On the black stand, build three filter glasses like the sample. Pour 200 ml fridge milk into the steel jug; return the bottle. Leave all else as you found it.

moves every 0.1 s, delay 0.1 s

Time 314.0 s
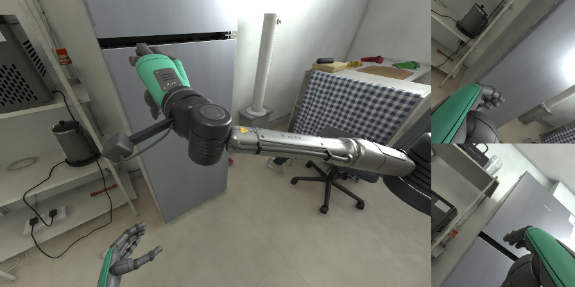C537 R466532337450547573473412538096t516488623i521605624m504606626r487606622l472604602e582545289 L457623299570517570572487432080t515501624i521406626m504406625r487405622l472404607e380563230 E500524

B539516499
B539515499
B537515499
B535514499
B531512499
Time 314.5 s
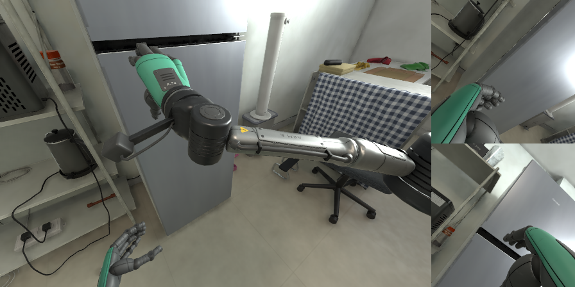C537 R466532337450547572473412538096t516488623i521605624m504606626r487606622l472604602e581545290 L457623299570518570572487432080t515501624i521406626m504406625r487405622l472404607e380563231 E500524

L500499499 B526510500
B520508500
L501498499500500500500 B513506500
B506503500
L500499498
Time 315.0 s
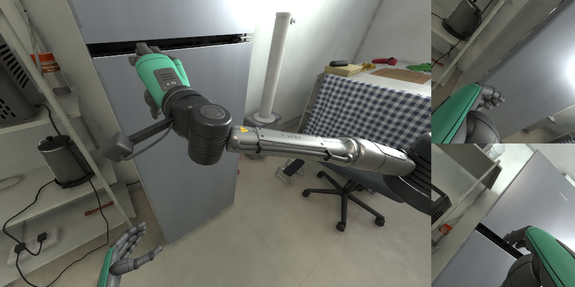C537 R466532337450547572473412539096t516488623i521605624m504606626r487606622l472604602e582545288 L458623299570518570572486432080t515501624i521406626m504406625r487405622l472404607e381563229 E500524

hold
hold
hold
hold
hold
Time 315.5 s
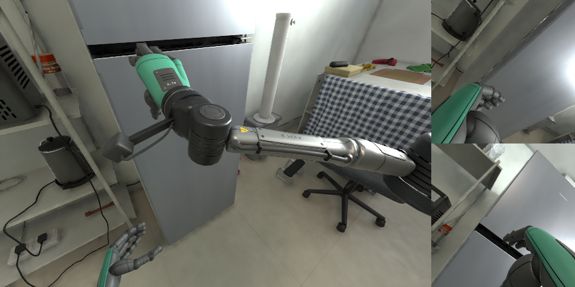C537 R466532337450547573473412538096t516488623i521605624m504606626r487606622l472604602e582545289 L457623299570518570572486432080t515501624i521406626m504406625r487405622l472404607e380563230 E500524

hold
R496500507501500501500
R490501515502500502500
R483502525504500502500
R479502531505500503500e476508505
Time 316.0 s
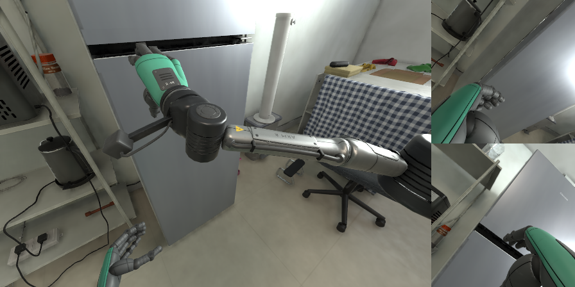C537 R463532341449545573475410537096t516488623i521605624m504606626r487606622l472604602e577547290 L457623299570518570572486432080t515501624i521406626m504406625r487405622l472404607e380563230 E500524

R478503534505500504500e472508505
R478503533505500504500e471509504
R482502527504500503500
R487501519503500502500
R494500510
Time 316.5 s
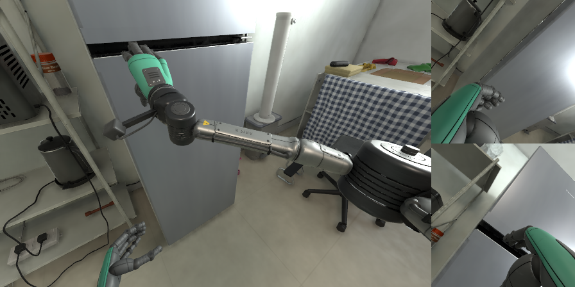C537 R452533357447536577479407529096t516488623i521605624m504606626r487606622l472604602e565551291 L457623299570518570572486432080t515501624i521406626m504406625r487405622l472404607e380563229 E500524

R498500503501500501500
hold
hold
R497498505
R493498510
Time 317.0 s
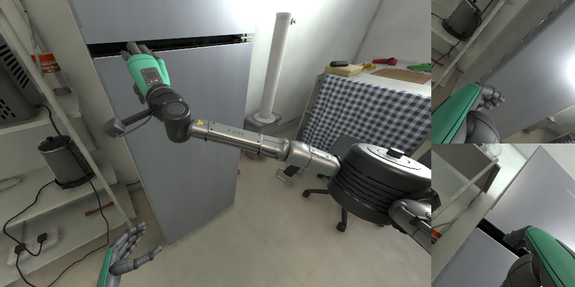C537 R451533359446534577480406528096t516488623i521605624m504606626r487606622l472604602e563551291 L457623299570517570572486432080t515501624i521406626m504406625r487405622l472404607e380563230 E500524

R492499512
R492500512
R492500511
R493500510499501499500
R493501510e490493500
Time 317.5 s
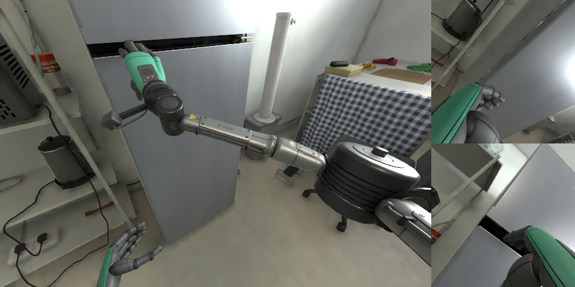C537 R447533365446534577480406528096t516488623i521605624m504606626r487606622l472604602e557551292 L457623299570518570572486432080t515501624i521406626m504406625r487405622l472404607e380563229 E500524

R493501510499500499500
R494501510
R494501508499500500500
R497500505
R499499502
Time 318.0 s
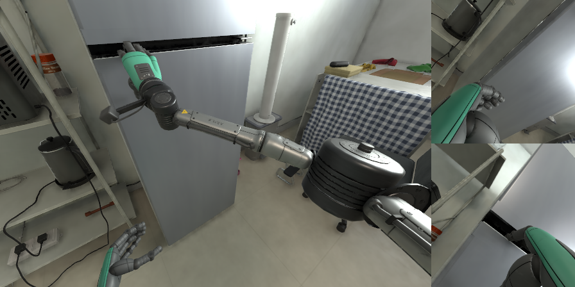C537 R443534371447537577479407531096t516488623i521605624m504606626r487606622l472604602e551549292 L457623299570517570572486432080t515501624i521406626m504406625r487405622l472404607e381563230 E500524

R500499500i500501500
Rm500501499
Rt499503501i500497501m500498499r500497500l500498501
R500499500498500498500t499508501i500491501m500493499r500492500l500494503
R500499500497499497500t500511501i500486501m500489500r500488500l500490505
R500499500497499498500t500511501i500495501m500488500r500488500l500489505
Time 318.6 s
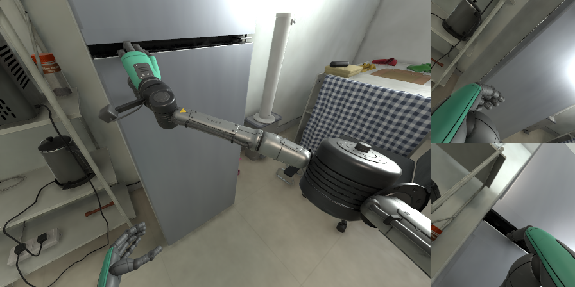C537 R443534371448539576478408532093t515493624i521600626m504600625r487601622l473598605e551547292 L457623299570517570572486432080t515501624i521406626m504406625r487405622l472404607e380563230 E500524

R500499500497500498500t500512500i500504500m500488500r500488500l500489503
R500500500497500498500t500512500i500506500m500488500r500488500l500501500
R500501500497500498500t500510500m500495500r500495500
R500501499497500498500t500504500m500495500r500502500
R501500498497500498500t500502500i500498501m500499500r500499500l500499500
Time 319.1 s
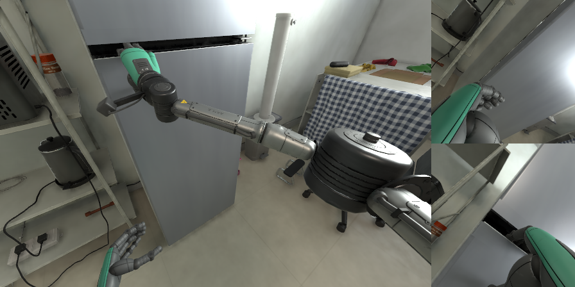C537 R443534371449544574474410536069t515509625i521602625m504585625r487588622l473595607e552544292 L457623299570517570572486432080t515501624i521406626m504406625r487405622l472404607e381563230 E500524

R501500498497500499500t501513499i500491502m500495500l500498501
R501499499497500499500t502527496i500483503m500492499r500496500
R501500499497500498500t503536491i499477502m500489498r500495500l499497501
R501501498497500498500t502526492i499481501m500492498r500495500
R502502498498501498500t498478503i500490499m500503501r500495500l500494501
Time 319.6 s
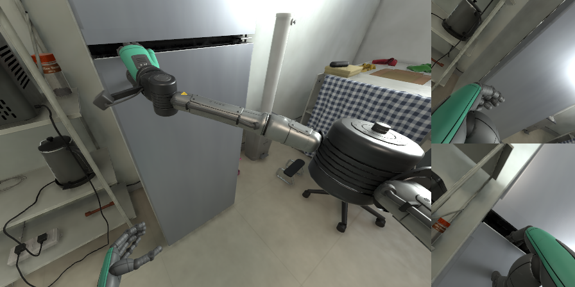C537 R444533371450550571471413541037t517534621i521592627m504579625r487587622l473592608e553540293 L457623299570517570572486432080t515501624i521406626m504406625r487405622l472404607e381563230 E500524

R502503498498501498500t498469504i501491498l500492501
R502503497498500499500t498465504i501490498m500505501r500495500l500491501
R502502497497500499500t500489500i501488497
Rt500501500i500488498r501494500l500490501
Rt500506500i500488498
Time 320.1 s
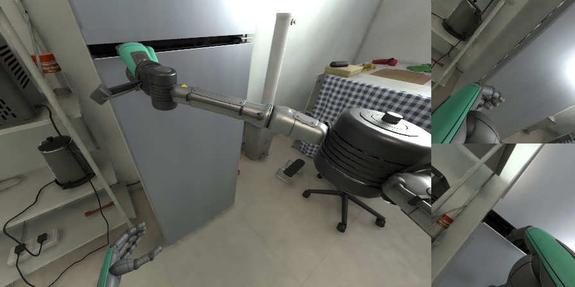C537 R444533370453555569468416545063t515506624i521586624m504581626r487586622l472590608e553537293 L457623299570517570572486432080t515501624i521406626m504406625r487405622l472404607e381563230 E500524

Rt500504500i500488499r501493499
Ri500488500m500504499l499491502
R501503497r500493499l499490502
R502503496499499501500i499488501r500493500l499489502
R504503494i499487501m501505500
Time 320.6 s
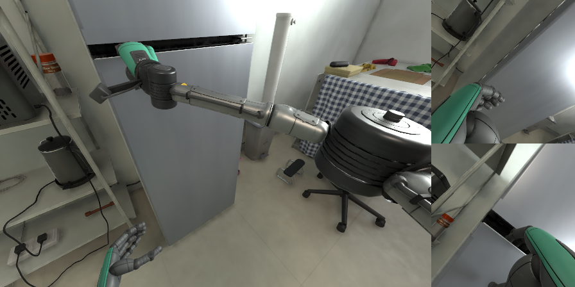C537 R444533370453555569468416544057t515511624i522585624m504580625r488585621l472590607e554537293 L457623299570517570572486432080t515501624i521406626m504406625r487405622l472404607e381563230 E500524

R506503492499499501500i499486501m501506500r500492500l499488503
R506503492500499501500i499484500
R507504491500499501500r501491499l500487503
R507505491500499501500i500483500m499500500r501491499l500485502
R508505491500499501500m499497500l500484502
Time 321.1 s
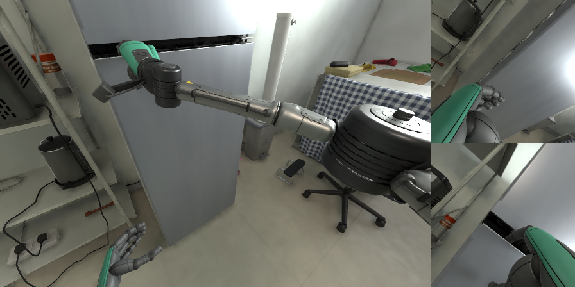C537 R446532368451555568466417544060t515511624i521585625m505586625r487584622l471588609e557536293 L458623299570517570572486432080t515501624i521406626m504406625r487405622l472404607e381563229 E500524

R507506491500498501500i500484499e512504500
R506508493499498501500i500487499m500497500e512504500
R505509495498498501500i500492499r500500499e511504500
R506506495499498501500i500498500r500505500e512504499
R507506495500498501500i500502500r500507501l501493501
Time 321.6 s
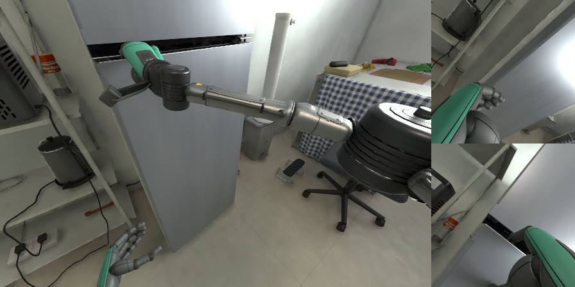C537 R449532363448555566465417542053t514509624i521571625m504583625r488576621l471580610e563535293 L457623299570517570572487432080t515501624i521406626m504406625r487405622l472404607e380563230 E500524

R511505491500496502500t501503500i500504500l501494501
R515505487500495502500i500505500l502494500
R519503484500494502500t501503501i500505500l502494500
R523503482500493502500i500505500
R527502479500491502500i500505500l501494501
